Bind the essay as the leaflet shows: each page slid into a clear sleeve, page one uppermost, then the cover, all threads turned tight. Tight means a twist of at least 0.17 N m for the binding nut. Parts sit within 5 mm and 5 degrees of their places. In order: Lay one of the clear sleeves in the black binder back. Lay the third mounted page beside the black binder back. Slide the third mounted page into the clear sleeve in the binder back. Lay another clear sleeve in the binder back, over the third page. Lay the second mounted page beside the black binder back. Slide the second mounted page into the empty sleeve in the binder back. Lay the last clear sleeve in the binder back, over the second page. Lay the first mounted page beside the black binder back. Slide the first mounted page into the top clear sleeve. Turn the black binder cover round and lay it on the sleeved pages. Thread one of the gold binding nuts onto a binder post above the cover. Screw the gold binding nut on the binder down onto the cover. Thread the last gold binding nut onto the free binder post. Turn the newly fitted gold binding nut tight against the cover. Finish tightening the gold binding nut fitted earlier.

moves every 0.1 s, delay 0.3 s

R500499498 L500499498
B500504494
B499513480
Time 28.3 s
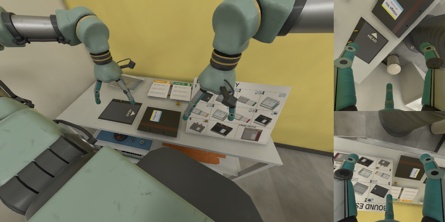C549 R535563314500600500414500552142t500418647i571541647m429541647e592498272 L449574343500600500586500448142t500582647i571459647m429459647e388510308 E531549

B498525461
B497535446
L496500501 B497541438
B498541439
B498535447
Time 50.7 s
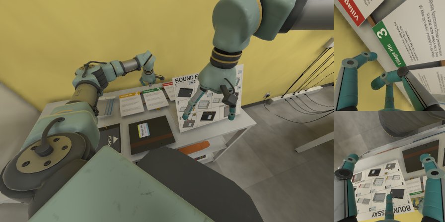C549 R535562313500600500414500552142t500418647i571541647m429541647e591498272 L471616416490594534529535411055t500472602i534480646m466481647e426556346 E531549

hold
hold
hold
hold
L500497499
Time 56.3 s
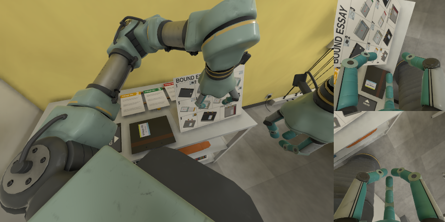C549 R577560284525596509571488431010t500486647i511506646m489506646e615488235 L542561322528590534586493450064t500540646i534480646m465480647e476523348 E531549

B496503569
B495504575
B495504579
B495505582
B495505582
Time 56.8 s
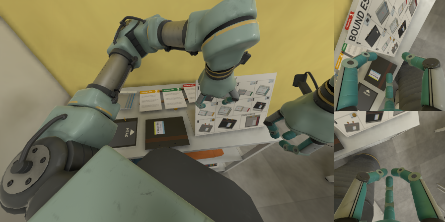C549 R578560284525596509571488431010t500486647i511506646m489506646e615488234 L542561322528590534586492450064t500540646i534480646m465480647e476523348 E531549

B495504581
B495504578
B495504572
B496504565
B497503557
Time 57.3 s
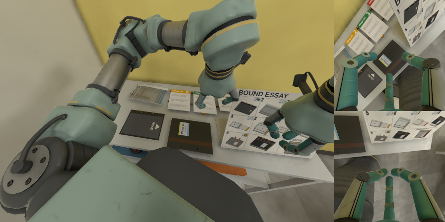C549 R578560283525596509571488431010t500486647i511506646m489506646e616488234 L543561322528590534586492450064t500540646i534480646m465480647e476523348 E531549

B497502547
B498502535
B499501523
B499501512
L500499499 B500501510
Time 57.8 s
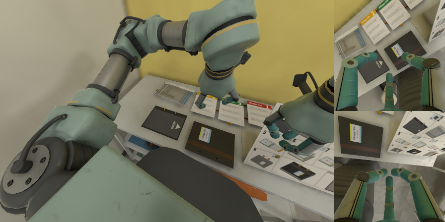C549 R578560284525596509571488431010t500486647i511506646m489506646e616488234 L543561322528590534586492450064t500540646i534480646m465480647e477523348 E531549

B501501520
B502502537
B502504552
B503505563
B503505570
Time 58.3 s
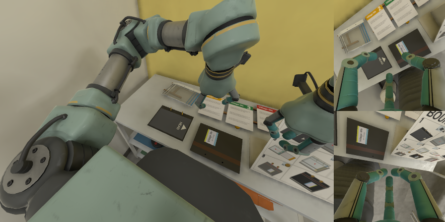C549 R578560284525596509571488431010t500486647i511506646m489506646e615488235 L542561322528590534586493450064t500540646i534480646m465480647e476523349 E531549

B503505572
B503504568
B503504559
B502503546
B501502529
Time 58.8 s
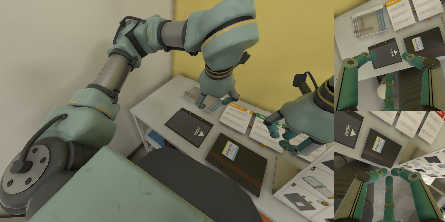C549 R578560284525596509571488431010t500486647i511506646m489506646e616488234 L542561322528590534586492450064t500540646i534480646m465480647e476523348 E531549

B501501513
hold
B500500501
B500500504
B500500506
